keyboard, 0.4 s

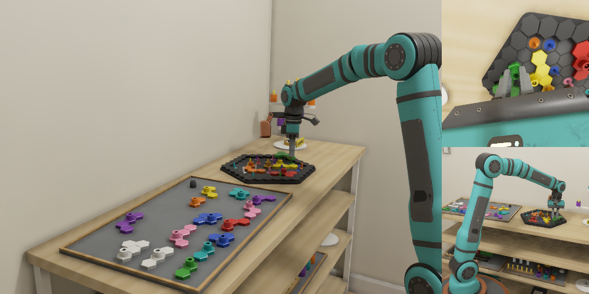R 277 460 1606, 0 100 0, -18 0 -98, 17. Camera 511, 0 26 97, 100 0 0

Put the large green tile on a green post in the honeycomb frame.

> f15 x17
